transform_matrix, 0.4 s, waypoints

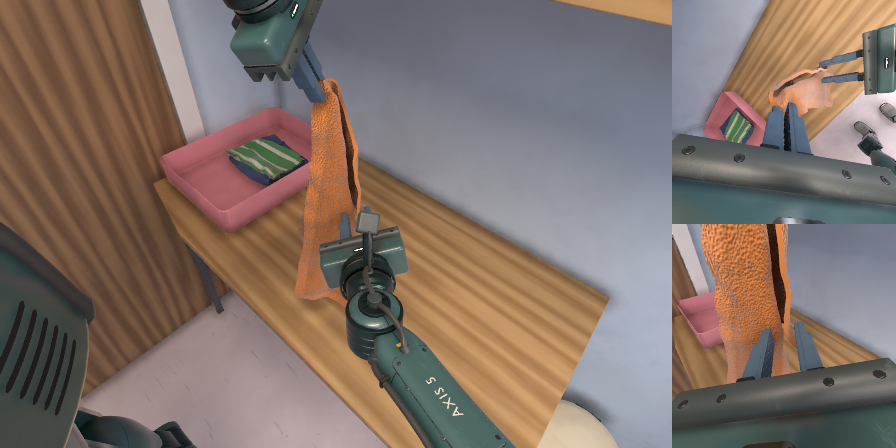R 507 -22 1072, 68 71 -19, 73 -63 26, 26. L 488 43 1268, 48 -4 -88, -81 -39 -43, 4. Base. Camera 193 -271 1475, 51 47 -72, 70 -72 2
right matrix: -0.067 0.734 0.676 0.507 0.318 -0.626 0.712 -0.022 0.946 0.262 -0.191 1.072; gripper: 0.026
left matrix: 0.325 -0.814 0.481 0.488 -0.919 -0.392 -0.043 0.043 0.224 -0.429 -0.875 1.268; gripper: 0.004
base: 0.000 0.000 0.000

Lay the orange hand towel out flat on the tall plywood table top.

right matrix: -0.067 0.734 0.676 0.509 0.318 -0.626 0.712 -0.023 0.946 0.262 -0.191 1.073; gripper: 0.019
left matrix: 0.325 -0.814 0.482 0.488 -0.919 -0.392 -0.043 0.043 0.224 -0.429 -0.875 1.269; gripper: 0.006
